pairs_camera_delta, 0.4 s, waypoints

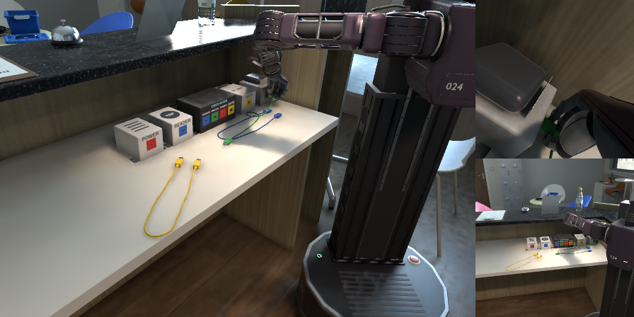R 133 -244 1342, -15 81 56, 67 -33 66, 10, tips 12 30 103, 19 55 106, 3 50 105, -10 49 102, -23 48 92. Base. Camera 1257, 4 -86 -51

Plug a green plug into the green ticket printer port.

position x=+10 y=-11 z=-25 rotation rx=-0.1 ry=-1.8 rz=-1.2 grip=+16 thumb thumb_x=+0 thumb_y=-11 thumb_z=+1 index index_x=-1 index_y=+4 index_z=+0 middle middle_x=+0 middle_y=+8 middle_z=+0 ring ring_x=+0 ring_y=+10 ring_z=-1 little little_x=+0 little_y=+12 little_z=+0 | base forward=+0 left=+0 turn_left=+0.0
